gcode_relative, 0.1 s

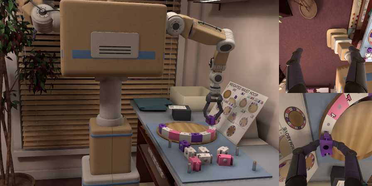R 194 -609 863, 0 0 -100, 13 99 0, 28, tips 0 -21 145, 0 23 146. L 297 279 1289, 0 0 -100, 0 -100 0, 126, tips 0 75 146, 0 -74 147. Base. Camera -1326 162 1390, 95 -21 -23, -21 -98 4

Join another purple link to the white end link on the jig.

T1 G91 G1 X-0.3 Y-0.1 Z-1.0 A0.2 B-0.3 C0.0 S13.2
